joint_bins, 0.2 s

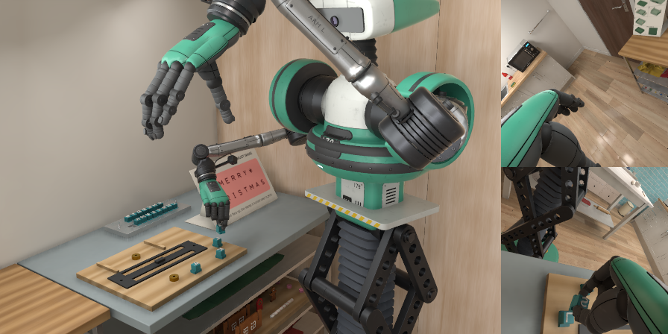R joints -52 40 42 113 93 -89 -100, 165 -414 91, 0 1 -100, 10 99 1, 5, tips 15 32 124, 16 60 125, 6 45 63, -10 42 56, -22 41 51. L joints 98 38 -50 75 62 -103 26, 561 249 574, 0 0 -100, -100 0 0, 96, tips 15 12 123, 21 -106 124, 4 -106 125, -13 -107 122, -28 -104 102. Torso joints 422. Base. Camera 875 902 728, -51 -81 -29, -84 54 -3

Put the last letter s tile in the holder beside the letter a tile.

135 122 139 117 128 138 154 0 129 128 128 128 128 128 128 128 128 128 129 127 128 129 128 128 128 128 128 128 128 128 255 128 128 128 128 128 128 128 128 128 128 128 128 128 128 128 128 128 128 128
